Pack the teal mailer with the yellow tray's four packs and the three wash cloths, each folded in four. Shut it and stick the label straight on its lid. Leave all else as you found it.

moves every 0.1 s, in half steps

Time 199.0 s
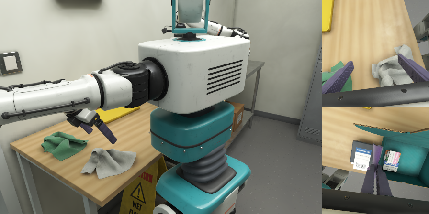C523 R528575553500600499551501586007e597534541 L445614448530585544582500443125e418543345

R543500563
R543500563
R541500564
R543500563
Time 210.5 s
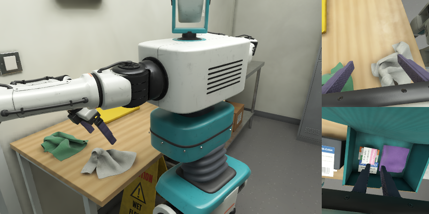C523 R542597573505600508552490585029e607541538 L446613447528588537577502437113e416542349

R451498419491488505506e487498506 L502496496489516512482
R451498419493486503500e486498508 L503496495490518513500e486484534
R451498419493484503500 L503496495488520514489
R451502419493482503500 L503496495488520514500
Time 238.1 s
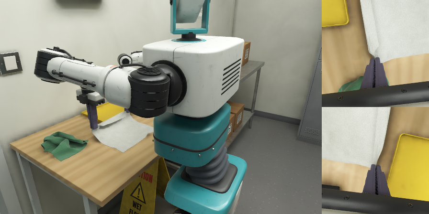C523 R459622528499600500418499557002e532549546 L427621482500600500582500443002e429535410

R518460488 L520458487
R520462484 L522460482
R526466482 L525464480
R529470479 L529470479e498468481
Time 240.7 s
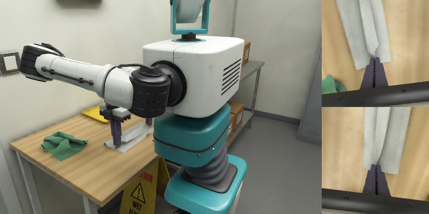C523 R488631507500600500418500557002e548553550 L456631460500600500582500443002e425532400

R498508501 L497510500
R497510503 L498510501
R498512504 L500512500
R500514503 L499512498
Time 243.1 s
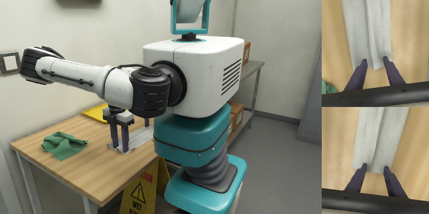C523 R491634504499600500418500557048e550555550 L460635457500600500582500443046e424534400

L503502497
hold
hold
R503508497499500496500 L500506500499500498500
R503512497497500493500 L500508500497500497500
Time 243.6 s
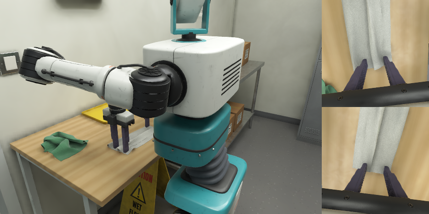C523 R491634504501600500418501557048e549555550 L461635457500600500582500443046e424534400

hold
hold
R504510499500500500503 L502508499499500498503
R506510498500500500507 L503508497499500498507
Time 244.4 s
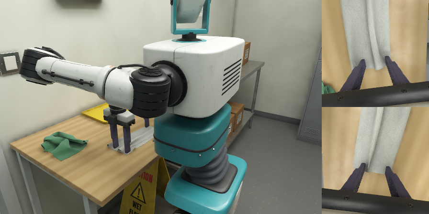C523 R492635503501600499418502557057e549555550 L461635457501600500582499443056e424534400

R507510497
L503508497
hold
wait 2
R507510497500500500504
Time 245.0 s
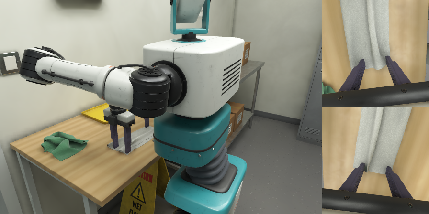C523 R492635503501600499418501557061e550555550 L462635457500600500582500443059e424534400

R509510495500500500509
R509510495
R509510495499500498513
R509510495
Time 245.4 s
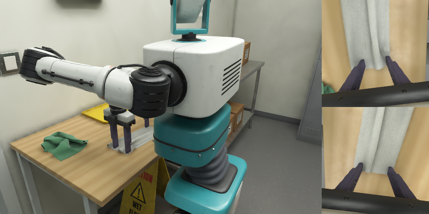C523 R493635503501600499418501557070e550555550 L462635457500600500582500443059e424534401

R506510498500500500504
R507508497
R507508497499500498505
R509508498
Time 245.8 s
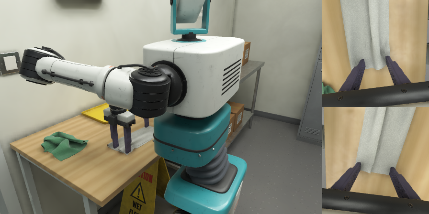C523 R494635502500600500418500557082e551555550 L462635457500600500582500443059e424534400

R507508497
hold
hold
hold
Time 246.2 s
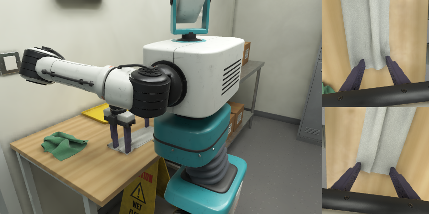C523 R495635502500600500418500557082e551555550 L462635457500600500582500443059e424534400

R504494499 L503494497e503492503
R504480499500502497497 L502480496499500498500
R499460498500508500500 L497460500500500500500
R495448494501514502494 L493450498501500502500
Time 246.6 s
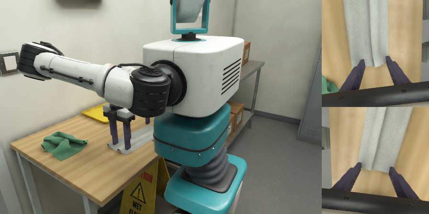C523 R495628501500600499420500560076e551553551 L461629456500600500582499443059e424531399

R492456493501522502500e488476502 L489458496
R491470492500530500497 L487472493
R492480491500532500500 L482480494
R492484491500530500500 L479480493500500500496
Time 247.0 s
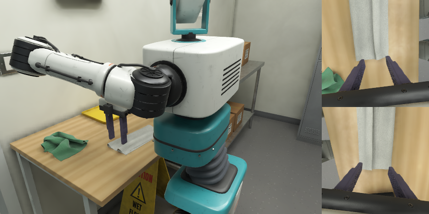C523 R493622499500600500435500576073e549550551 L458622455500600500582500443059e424527395

R492488493500526500500 L467474488
R493490495500522500496 L457466481500500500494e495478458
R495492494500520500500 L451464480
R495492494500520500497 L452464482
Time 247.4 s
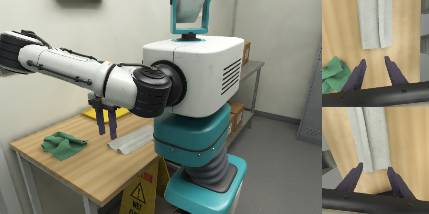C523 R492620498500600500450500586066e546549550 L449615451500600500582500443053e422523386

R492490493499524498500 L462472484
R491490492500528500497 L470478488
R490490490500530500500 L477486490
R491490489500530500497 L482488494500500500497
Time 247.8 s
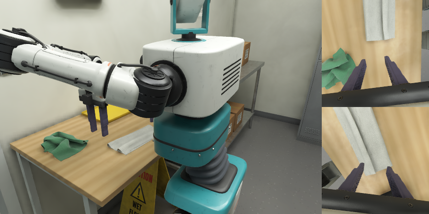C523 R490617496500600500469500595060e543549550 L442610449500600500582500443053e422521380

R490492488500532500500 L484490493
R489494486500532500500 L484490493498500501496
R486498486500532500500 L481488492
R485500484500532500496 L478488492
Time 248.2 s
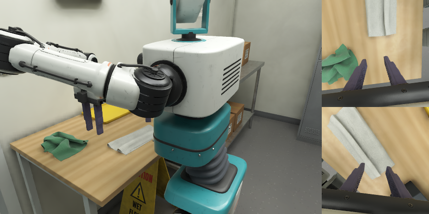C523 R487616494500600500491500600060e539549549 L439608447500600500582500443049e422521377

R485504481500532500500 L475488492
R485506481500532500500 L473486488
R485506481500532500500 L470484485
R484506480498532501497e474500490 L469482487500500500496e502492478
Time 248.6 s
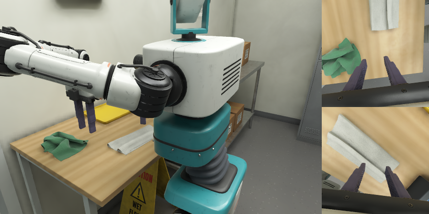C523 R484617489500600500519500598053e533551546 L432604444500600500582500443045e422520373

R482506478498532501500 L466482486e504490479
R484506480500532500500 L466482486
R484508480500532500500 L467482485
R484508480500532500500 L466482486
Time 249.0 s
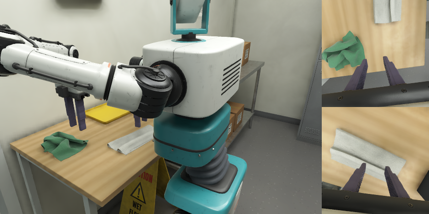C523 R480619485500600500540500592053e527552544 L425601442500600500582500443045e422519368

R484506480500532500500 L466482486
R485506481500530500497 L469484487500500500497
R487506484498524501500 L473486488
R491504489498518501500 L481490492
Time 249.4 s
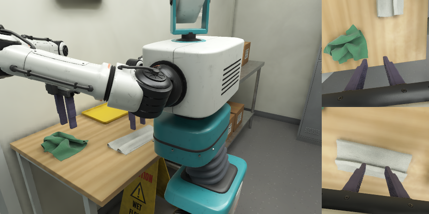C523 R477620481500600500560500580053e522554541 L418597439500600500582500443045e422519365

R495502494500510500500
L497498500
L499500498
hold
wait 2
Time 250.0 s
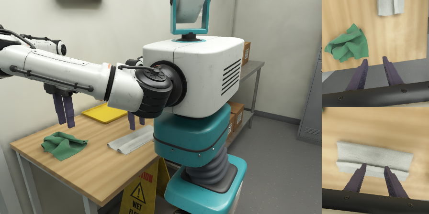C523 R476620480500600500563500578050e521554541 L417596438500600500582500443042e422519364

R500510500
R497522500500502500500
R496534501
R494544499500502500500
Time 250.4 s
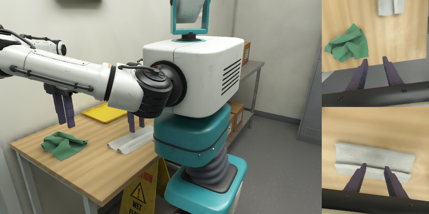C523 R476625480500600500563500577050e521556540 L417596438500600500582500443042e422519364

R494544499
R496538501500502500500
R497528500
R499522498
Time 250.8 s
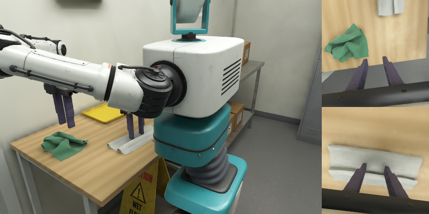C523 R475632480501600500564500577050e521561539 L417596438500600500582500443042e422519364

R500516500
R500510500
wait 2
R500506500500500500493
hold
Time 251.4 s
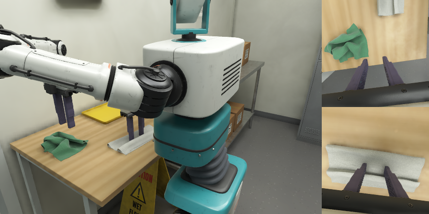C523 R475635480500600500564500577050e521562539 L417596438500600500582500443042e422519364

hold
R500506500500500500504
hold
hold
R501506502500500500493
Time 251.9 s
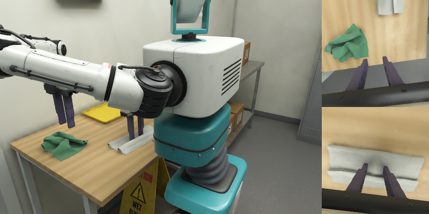C523 R475635480500600500564500577044e521562539 L417596438500600500582500443042e422519364

hold
hold
hold
R501506502500500500494
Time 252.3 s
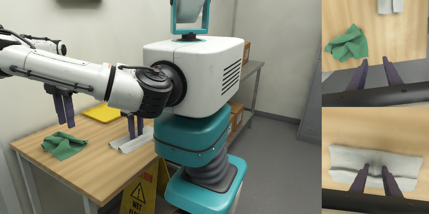C523 R475635480500600500564500577031e521562539 L417596438500600500582500443042e422519364

hold
hold
R502506499500500500493
hold
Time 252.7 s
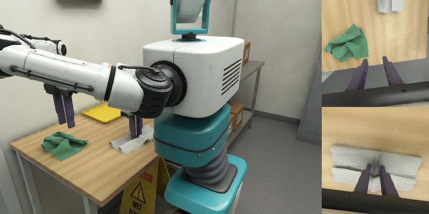C523 R475635480499600500564500577024e521562539 L417596438500600500582500443042e422519364

hold
R500506500499500498493
hold
hold
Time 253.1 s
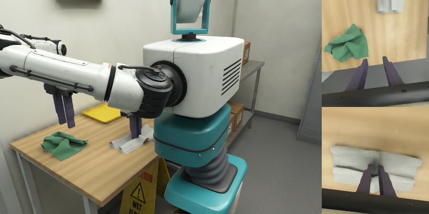C523 R475635480500600500564500577018e521562539 L417596438500600500582500443042e422519364

R500506500500500500494
hold
R503506500500502500495
hold
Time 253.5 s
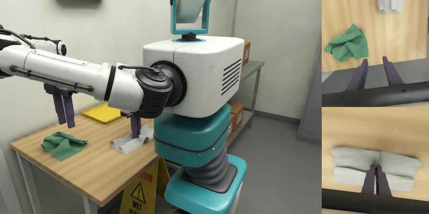C523 R475635480500600500565500576006e521562539 L417596438500600500582500443042e422519364

hold
R502506499500500500495
hold
hold
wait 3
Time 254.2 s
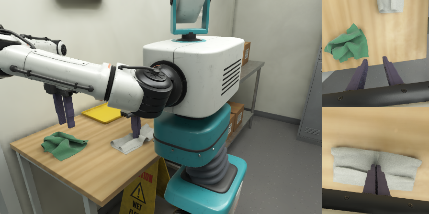C523 R475635480499600500565500576002e521562539 L417596438500600500582500443042e422519364

R501506502499500498510
R501506502499500498507
hold
hold
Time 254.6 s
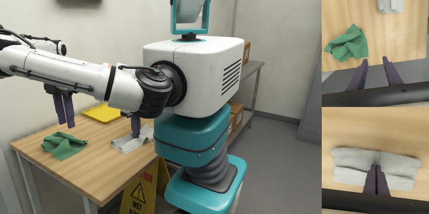C523 R475635480500600500565500576002e522562539 L417596438500600500582500443042e422519364

hold
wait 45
R502506499502500499506
hold
hold
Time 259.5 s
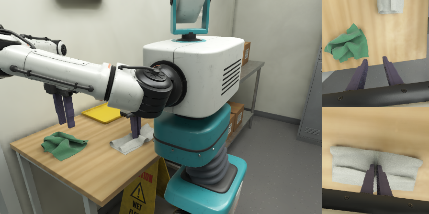C523 R475635480500600500565500576014e521562539 L417596438500600500582500443042e422519364

hold
R501506502500500500506
hold
hold
hold
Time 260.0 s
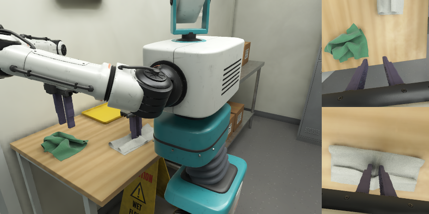C523 R475635480500600500565500576019e521562539 L417596438500600500582500443042e422519364

R501506502500500500506
hold
hold
hold
R501506502499500498506
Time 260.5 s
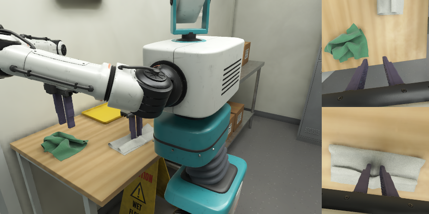C523 R475635480500600500565500576025e521562539 L417596438500600500582500443042e422519364

hold
hold
hold
R503506500500500500506
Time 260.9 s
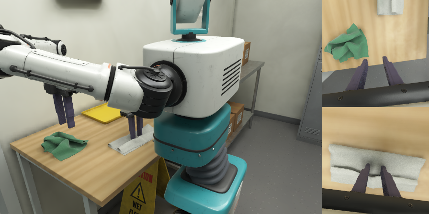C523 R475635480500600500564500576036e521562539 L417596438500600500582500443042e422519364

hold
hold
hold
R501506502502500499506
hold
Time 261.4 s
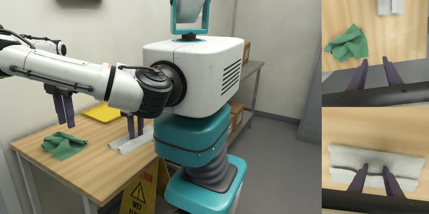C523 R475635480500600500564500577041e521562539 L417596438500600500582500443042e422519364

hold
hold
R503506500500500500507
hold
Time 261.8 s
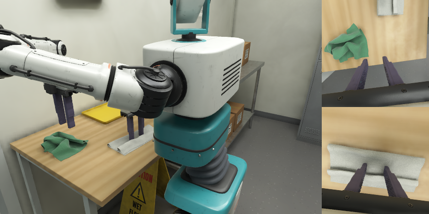C523 R475635480499600500564500577048e521562539 L417596438500600500582500443042e422519364

hold
hold
R501506502499500498506
hold
hold
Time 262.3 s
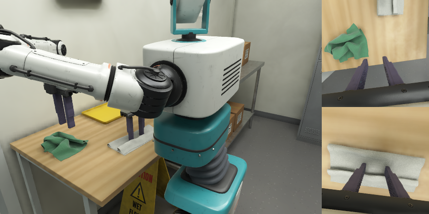C523 R475635480500600500564500577053e521562539 L417596438500600500582500443042e422519364

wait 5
R501510502
R501512502e500498500
R501514502
hold
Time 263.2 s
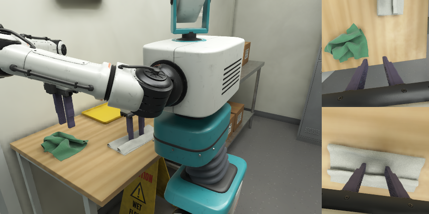C523 R475635480500600500564500577053e521561539 L417596438500600500582500443042e422519364

hold
hold
R501514502500500500497
hold
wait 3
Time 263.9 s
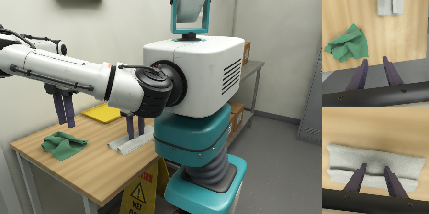C523 R475635480500600500564500577051e521561539 L417596438500600500582500443042e422519364

hold
R501514502500500500496
hold
hold
hold
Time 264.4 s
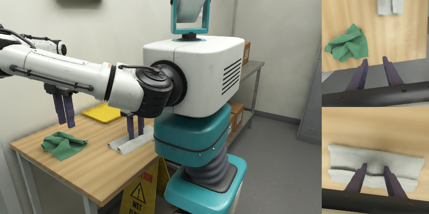C523 R475635480500600500564500577047e521561539 L417596438500600500582500443042e422519364

R503514500499500498495
hold
hold
hold
R503514500500500500496
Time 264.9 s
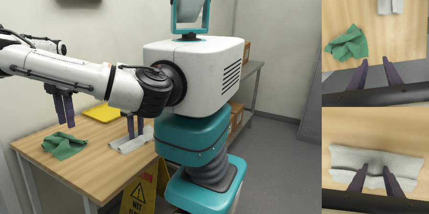C523 R474635480500600500564500577043e521561539 L417596438500600500582500443042e422519364

hold
hold
hold
R503514500499500498496
